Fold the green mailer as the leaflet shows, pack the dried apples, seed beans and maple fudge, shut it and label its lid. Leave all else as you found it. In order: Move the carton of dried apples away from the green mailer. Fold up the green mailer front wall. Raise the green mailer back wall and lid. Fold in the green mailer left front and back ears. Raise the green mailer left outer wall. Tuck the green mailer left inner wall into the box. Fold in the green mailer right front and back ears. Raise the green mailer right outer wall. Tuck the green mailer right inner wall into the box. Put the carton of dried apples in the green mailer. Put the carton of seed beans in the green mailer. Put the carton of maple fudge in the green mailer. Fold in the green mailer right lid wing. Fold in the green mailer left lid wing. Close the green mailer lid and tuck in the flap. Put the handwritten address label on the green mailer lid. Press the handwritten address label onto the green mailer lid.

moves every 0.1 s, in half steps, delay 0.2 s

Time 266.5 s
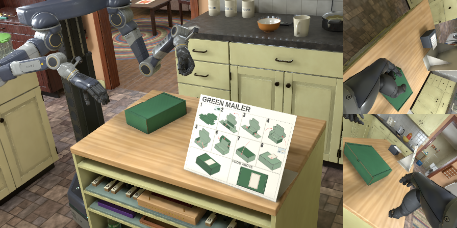C528 R404686641519598491589479460088t515495624i521598625m504598625r488599621l472599605e293654663 L496679693469512406452412505002t516466623i517442623m506456574r490460565l479461559e449702775

L499516521498472551500l500500501
L498518523498472551500e487506510
L498518520500476544500i500499500
L500510511499486524500
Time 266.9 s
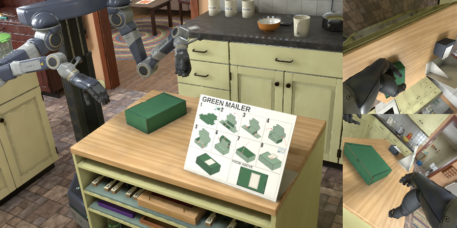C528 R404686641519598491589479460088t515495624i521598625m504598625r488599621l472599605e293654663 L496682697485503401484401500010t515471624i515436625m506456574r490460566l479461559e446703775

L499504504
hold
hold
hold
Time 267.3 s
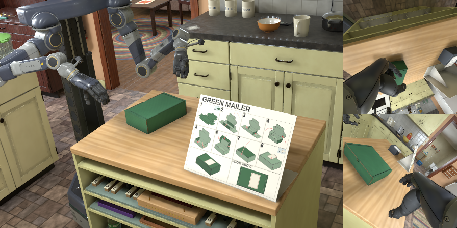C528 R404686641519598491589479460088t515495624i521598625m504598625r488599621l472599605e293654663 L496684699494500400499400500010t515471625i515436625m506456575r490460566l479461559e444704777

hold
R500500503
L503498503
hold
R499498504
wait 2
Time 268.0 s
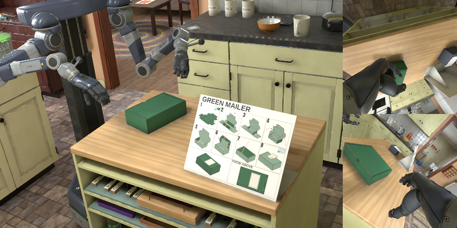C528 R404686641519598491589479460088t515495624i521598625m504598625r488599621l472599605e293655663 L497684699494501400499400500010t515471625i515436625m506456575r490460566l479461559e445704777

B500497502
B499491506
B498483511
R496500499 B498475517
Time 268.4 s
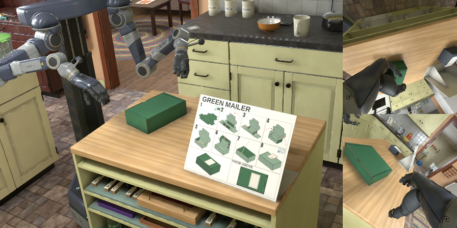C528 R404686642519598491589479460088t515495624i521598625m504598625r488599621l472599605e293655663 L497684699494500400499400500010t515471625i515436625m506456575r490460566l479461559e444704777

B497468522
B496461527
B496454531
B496448535
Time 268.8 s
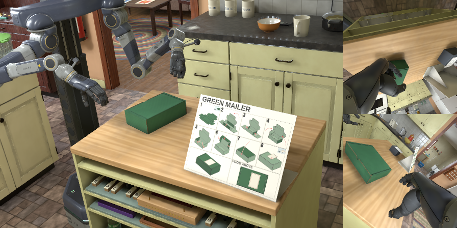C528 R402686637520598492591479464088t515495624i521598625m504598625r488599621l472599605e290655653 L492684699499500400499400500010t515471625i515436625m506456575r490460566l479461559e436704774

B496443538
B496439541
B495436543
B495434545
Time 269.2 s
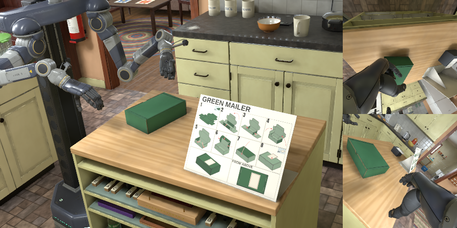C528 R398686627520598494594479474088t515495624i521598625m504598625r488599621l472599605e285655631 L481684698509500400499400500010t515471625i515436625m506456575r490460566l479461559e417704767

B496433546
B496432546
B495433545
L498500501 B495434544
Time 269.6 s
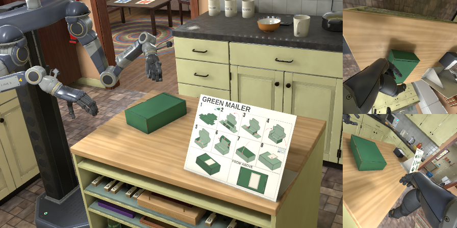C528 R395686613521598497597479487088t515495624i521598625m504598625r488599621l472599605e283655602 L467684695523500403499400499010t515471625i515436625m506456575r490460566l479461559e395704754

B496437543
B496440541
B496445537
B496450533
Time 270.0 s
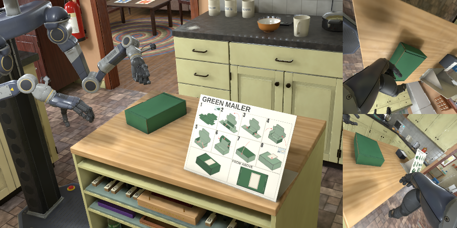C528 R393686599521598500598479500088t515495624i521598625m504598625r488599621l472599605e284655573 L454684690536501407499400499010t515471625i515436625m506456575r490460566l479461559e375704739

B496457530
B496463526
B497470521
B498477515
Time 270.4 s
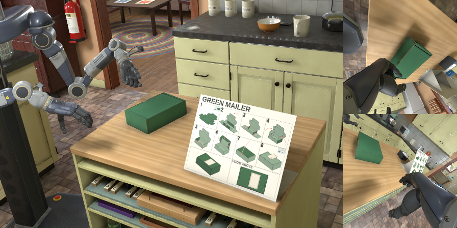C528 R394686588521598503597479511088t515495624i521598625m504598625r488599621l472599605e288655551 L445684684545501411499400499010t515471625i515436625m506456575r490460566l479461559e360704726

B499485510
hold
B500495504
B499489508
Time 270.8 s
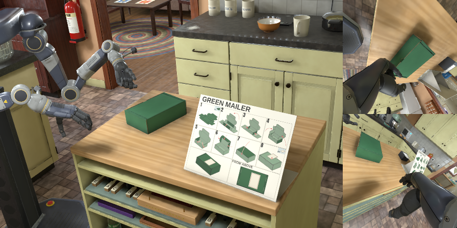C528 R394686583521598504596479515088t515495624i521598625m504598625r488599621l472599605e291655540 L440684682550501413499400499010t515471625i515436625m506456575r490460566l479461559e354704719

B499479516
B499469523
B499460529
B499453535
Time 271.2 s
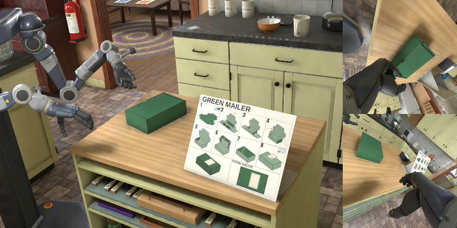C528 R395686583521598503596479518088t515495624i521598625m504598625r488599621l472599605e292655535 L439684683552500415499400500010t515471625i515436625m506456575r490460566l479461559e351704715

B500447540
B500442544
B500438546
B500436548
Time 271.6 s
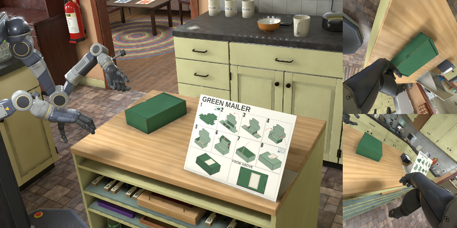C528 R399686573520598506594479528088t515495624i521598625m504598625r488599621l472599605e302655516 L432684677561500420499400499010t515471625i515436625m506456575r490460566l479461559e342704701

B500435549
B500436548
B500438546
B499442544
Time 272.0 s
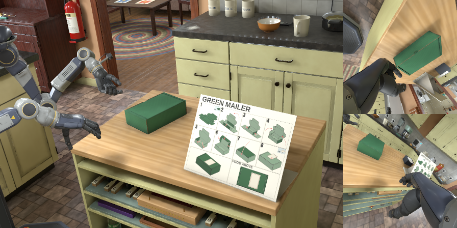C528 R407686560519598509588479543088t515495624i521598625m504598625r488599621l472599605e323655486 L423684668573501431500400499010t515471625i515436625m506456575r490460566l479461559e328704675

B499447540
B499453535
B500461529
B500469523
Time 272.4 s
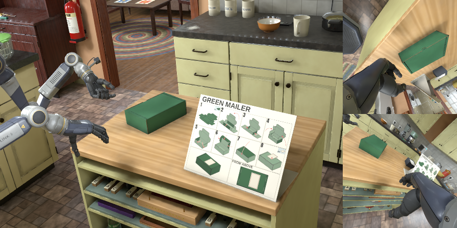C528 R415686550518598512582479554088t515495624i521598625m504598625r488599621l472599605e340655467 L416684659581501441500400499010t515471625i515436625m506456575r490460566l479461559e322704656

B499479516
B499488509
B501495503
B504495502
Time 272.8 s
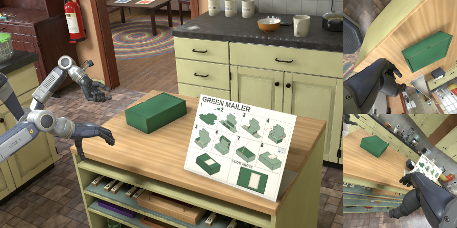C528 R420686546517598513578479559088t515495624i521598625m504598625r488599621l472599605e348655460 L414684655585501447500400499010t515471625i515436625m506456575r490460566l479461559e320704647

B508489503
B513481506
B519475507
B523469509
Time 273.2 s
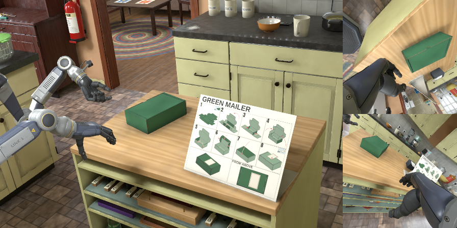C528 R422685546517598512577479560088t515495624i521598625m504598625r488599621l472599605e353655457 L416684655585500447500400499010t515471625i515436625m506456575r490460566l479461559e324704644

B527463510
B530458512
B533455514
B536451515
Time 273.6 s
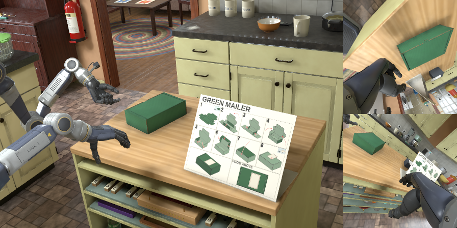C528 R435686539516598513576479561088t515495624i521598625m504598625r488599621l472599605e367655450 L426684648586500449500400499010t515471625i515436625m506456575r490460566l479461559e333704636

B539448515
B541446516
B541444516
B542443516
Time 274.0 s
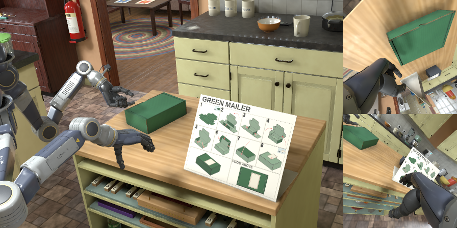C528 R457686529516598514573479565088t515495624i521598625m504598625r488599621l472599605e393655437 L443684637588500453500400499010t515471625i515436625m506456575r490460566l479461559e351704622

B542444517
B541445517
B539446516
B538449515
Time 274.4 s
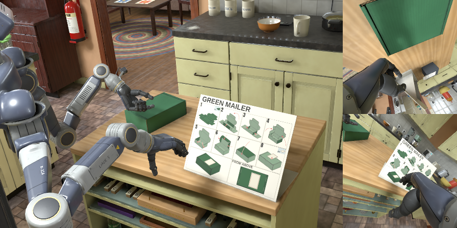C528 R484686518515598515570479568088t515495624i521598625m504598625r488599621l472599605e424655423 L465684625591501458500400499010t515471625i515436625m506456575r490460566l479461559e373704606

B536452514
B532456513
B529460511
B525465510
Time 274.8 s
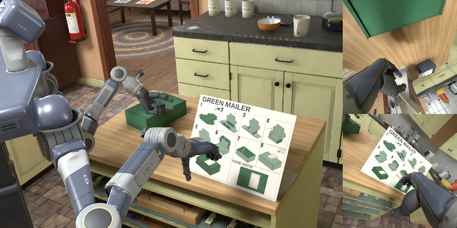C528 R508686510514598516567479571088t515495624i521598625m504598625r488599621l472599605e453655412 L484684616593501462500400499010t515471625i515436625m506456575r490460566l479461559e393704592

B521471509
B517477507
B512483505
B507490503
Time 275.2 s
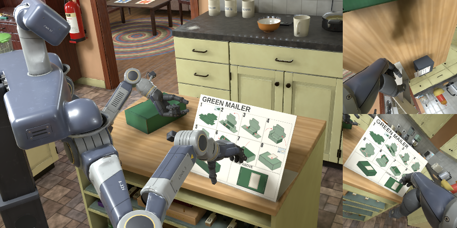C528 R527686504514598516564479574088t515495624i521598625m504598625r488599621l472599605e476655404 L499684609594501465500400499010t515471625i515436625m506456575r490460566l479461559e410704582

hold
hold
hold
hold
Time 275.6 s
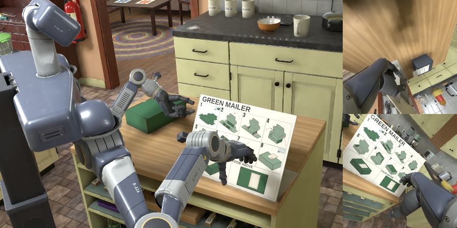C528 R531686503513598516564479574088t515495624i521598625m504598625r488599621l472599605e479654403 L502684608594501466500400499010t515471625i515436625m506456575r490460566l479461559e412704580

hold
L524520492
L545538487
L550546486
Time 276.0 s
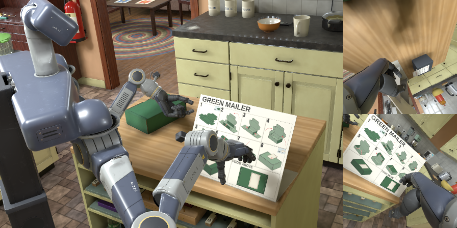C528 R530686503514598516564479574088t515495624i521598625m504598625r488599621l472599605e479655403 L502684609594501466500400499010t515471625i515436625m506456575r490460566l479461559e412704580

L550546486
L551546484498500499500
L553544485
L554540483
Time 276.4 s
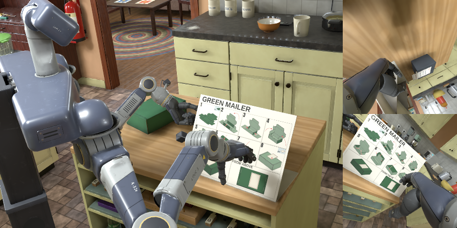C528 R531686503514598516564479574088t515495624i521598625m504598625r488599621l472599605e479655403 L513693605594500466500400499010t515471625i515436625m506456575r490460566l479461559e413704578

L558536480499498502500
L558530478
L556524479
L534512486
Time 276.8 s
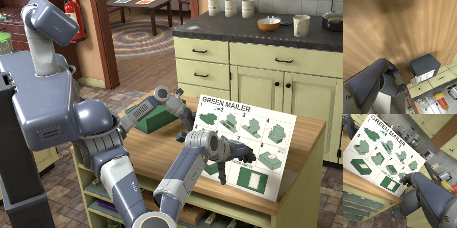C528 R531686503514598516564479574088t515495624i521598625m504598625r488599621l472599605e479655403 L526703602594500466500400500010t515471625i515436625m506456575r490460566l479461559e417703578

L509502496
hold
hold
hold
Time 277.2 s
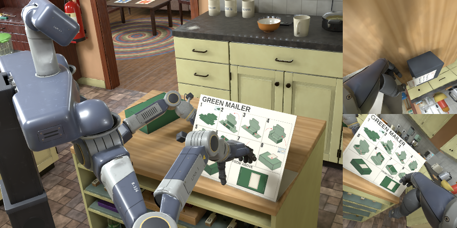C528 R531686503514598516564479574088t515495624i521598625m504598625r488599621l472599605e479655403 L534706599594500466500400500010t515471625i515436625m506456575r490460566l479461559e421702579

R497498501
L508500497
L525498491
L537498485
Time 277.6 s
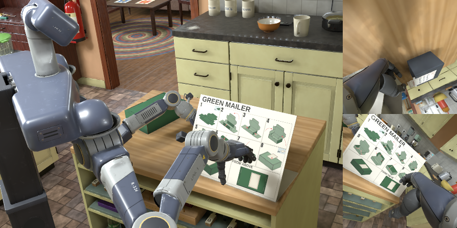C528 R530686503514598516564479574088t515495624i521598625m504598625r488599621l472599605e479655403 L534706599594500466501400500010t515471625i515436625m506456575r490460566l479461559e421702579

L539498486
L533498488
L530498491
L528498490
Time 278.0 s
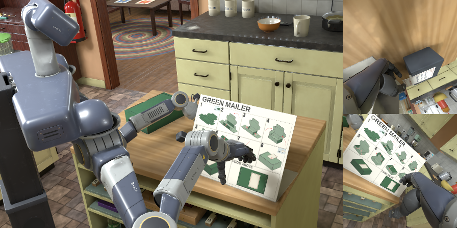C528 R531686503514598516564479574088t515495624i521598625m504598625r488599621l472599605e479654403 L542706596594500466500400500010t515471625i515436625m506456575r490460566l479461559e425700580

L525498491
L518498491
L506500497
L500498500
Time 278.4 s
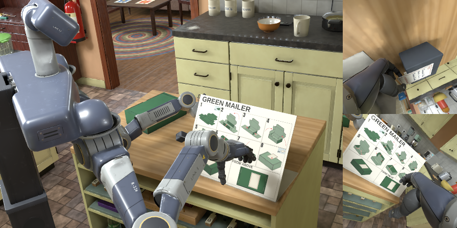C528 R530686503514598516564479574088t515495624i521598625m504598625r488599621l472599605e479654403 L548706593594500466500400500010t515471625i515436625m506456575r490460566l479461559e430697581

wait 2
Lt500494500i500504500
hold
Lt500494500i500504500
Lt500495500i501504500
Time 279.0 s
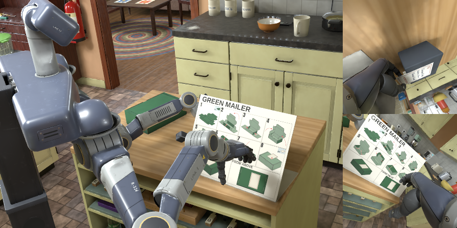C528 R530686503514598516564479574088t515495624i521598625m504598625r488599621l472599605e479654403 L549706593594500466501400500009t515470625i515436625m506456575r490460566l479461559e431697581

Lt500495500i501504500
Lt500495500i501504500
Lt500495500i500504500
Lt500500499i500504500
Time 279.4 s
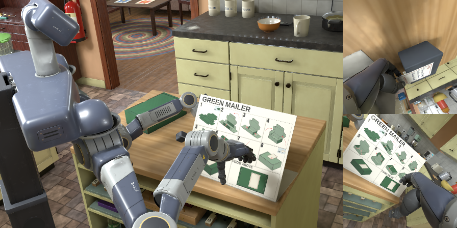C528 R530686503514598516564479574088t515495624i521598625m504598625r488599621l472599605e479654403 L549706593594500466501400500000t515463625i516442625m506456574r490460566l479461559e431697581

Lt500500499i500505500
Lt500496499i500503500
Lt501491498i501504498m500500499r500500499l500500499
Lt501487496i501507496m500500497r500500497l501500497
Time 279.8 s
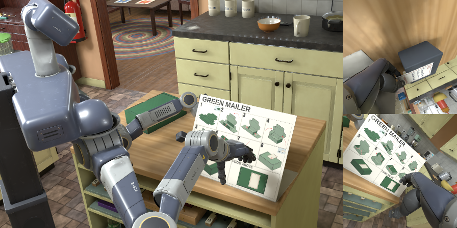C528 R530686503514598516564479574088t515495624i521598625m504598625r488599621l472599605e479654403 L549706593594500466500400500000t515462624i516446626m506456574r490460566l479461559e431697581

Lt501486496i502508496
Lm500500497r500500497
Lt501488496m500500497r500500497l501500498
Lm500500497l501500498
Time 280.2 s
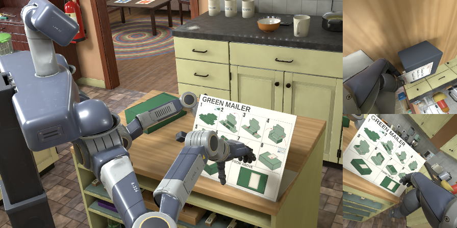C528 R530686503514598516564479574088t515495624i521598625m504598625r488599621l472599605e479654403 L549706593594500466500400500000t515459624i517448624m506456572r490460564l479461557e431697581

L497498501m500500497r500500497l500500498
L497488501m500500497r500500497l500500498
L495478502
L492468503i501510496m500500497r500499497l500499498
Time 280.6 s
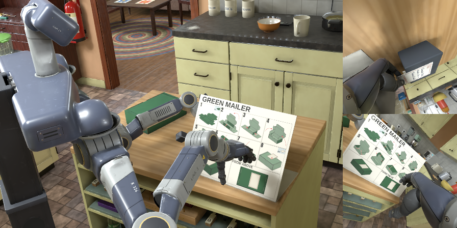C528 R530686503514598516564479574088t515495624i521598625m504598625r488599621l472599605e479655403 L549705593594501466501400500000t515458624i517447625m506456568r490460560l479461554e431697581

L483462507t501490496i501509496m500500497
L472460510
L459462515m500499498r499499499l500499499
L442462520e474510511
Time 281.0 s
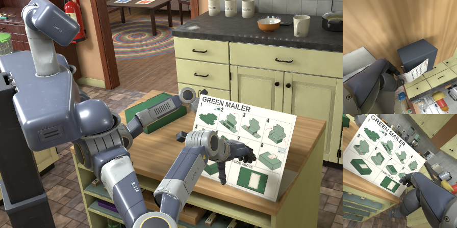C528 R531686503514598516564479574088t515495624i521598625m504598625r488599621l472599605e479654403 L548700594594501466501400500000t515457624i517447625m506456565r490459557l479460552e431696581

L431462525
L425466527496502503500i501510497r500498499l500499499
L425470527494502503500
L425474527493500505500
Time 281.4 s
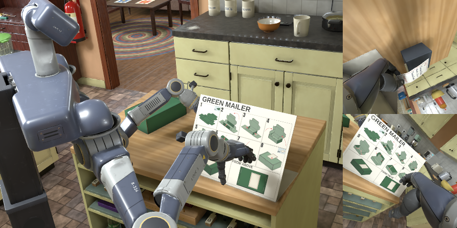C528 R531686503514598516564479574088t515495624i521598625m504598625r488599621l472599605e479654403 L536692598594501467501400500000t515457624i517447625m506455563r490459557l478459551e426698583

L424474526493500505500
L424474526493502505500
L423474527491502504500
L423476527492500507500
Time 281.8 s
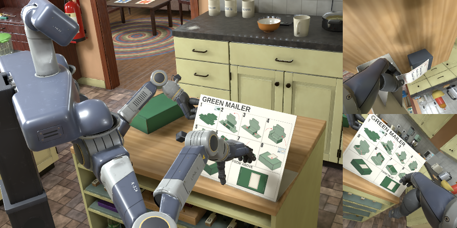C528 R530686503514598516564479574088t515495624i521598625m504598625r488599621l472599605e479654403 L518685604594503467505400505000t515458624i517447625m506455563r490457556l478458551e420700584

L442480522493500505500
L472488510
hold
hold
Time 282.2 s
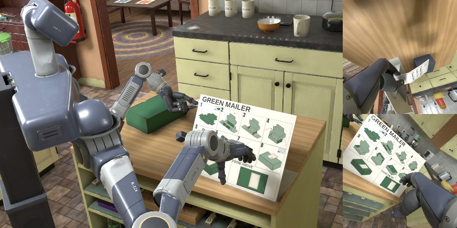C528 R530686503514598516564479574088t515495624i521598625m504598625r488599621l472599605e479654403 L504681609594505467509401511000t515458624i517447625m506455563r490457556l478458551e418700586

hold
hold
B499502500
B496506498
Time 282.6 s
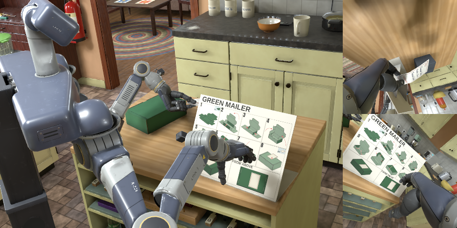C528 R531686503514598516564479574088t515495624i521598625m504598625r488599621l472599605e479654403 L504681609594505466509401511000t515458624i517447625m506455563r490457556l478458551e418700586

B491512496
B486519495
B482526493
B478532491
